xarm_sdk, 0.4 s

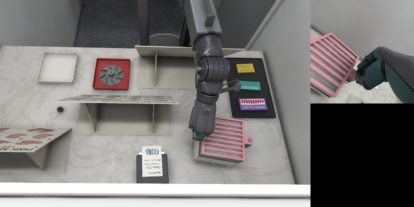R 835 22 208, 0 -1 -100, 99 -14 0, 18, tips 15 30 122, 24 62 123, 6 65 122, -8 29 64, -17 31 56. Base. Camera 1035 -163 902, -40 4 -92, 4 100 3
arm.set_servo_cartesian([835.1, 21.7, 208.4, -179.8, 0.4, 82.1])
arm.set_gripper_position(163)
arm.move_thumb(15.3, 30.5, 121.6)
arm.move_index(24.0, 61.8, 122.5)
arm.move_middle(5.5, 64.9, 122.2)
arm.move_ring(-7.6, 29.1, 64.3)
arm.move_little(-16.8, 31.4, 56.2)
base.move(0.0, 0.0, 0.0)

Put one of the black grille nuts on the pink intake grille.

arm.set_servo_cartesian([835.4, 21.2, 204.4, -179.8, 0.4, 82.1])
arm.set_gripper_position(24)
arm.move_thumb(16.1, 40.3, 118.7)
arm.move_index(22.6, 57.1, 121.6)
arm.move_middle(5.5, 59.4, 120.0)
arm.move_ring(-7.8, 29.3, 63.2)
arm.move_little(-16.0, 31.2, 57.6)
